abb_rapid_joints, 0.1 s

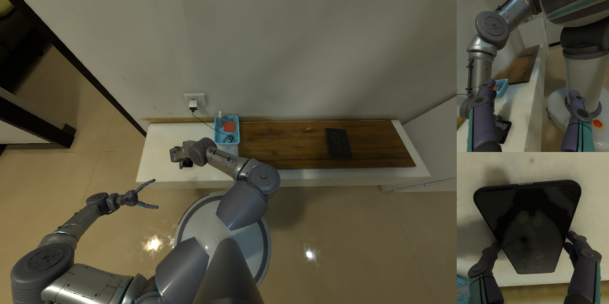R joints 79 -8 19 43 -63 -39 10, 433 -122 12, 23 -25 -94, 73 69 0, 76, tips 0 -44 96, 8 44 96, -8 42 97. L joints 106 31 31 84 21 -81 -68, 286 83 250, -53 -83 -18, -74 55 -38, 83, tips 0 50 96, 8 -49 97, -8 -49 97. Torso joints 26. Camera 22 -43 832, 29 -30 -91, -72 -69 0
T_ROB_R: MoveAbsJ [79.1,-7.5,18.8,43.1,-63.3,-39.3,10.2], vmax, fine, tool0;
T_ROB_R: g_MoveTo 76.0;
T_ROB_R: Set_thumb [0.0,-43.9,96.0];
T_ROB_R: Set_index [7.6,44.5,96.3];
T_ROB_R: Set_middle [-7.6,42.2,96.9];
T_ROB_L: MoveAbsJ [105.9,31.0,30.8,84.2,20.6,-81.1,-68.4], vmax, fine, tool0;
T_ROB_L: g_MoveTo 83.2;
T_ROB_L: Set_thumb [0.0,50.0,96.0];
T_ROB_L: Set_index [7.6,-49.4,96.7];
T_ROB_L: Set_middle [-7.6,-49.4,96.7];
Set_torso [25.9];

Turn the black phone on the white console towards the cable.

T_ROB_R: MoveAbsJ [82.9,-7.2,15.9,52.2,-66.9,-33.1,11.7], vmax, fine, tool0;
T_ROB_R: g_MoveTo 75.1;
T_ROB_R: Set_thumb [0.0,-46.2,96.2];
T_ROB_R: Set_index [7.6,38.5,96.3];
T_ROB_R: Set_middle [-7.6,43.2,96.9];
T_ROB_L: MoveAbsJ [103.5,28.0,33.0,79.6,17.3,-82.6,-73.8], vmax, fine, tool0;
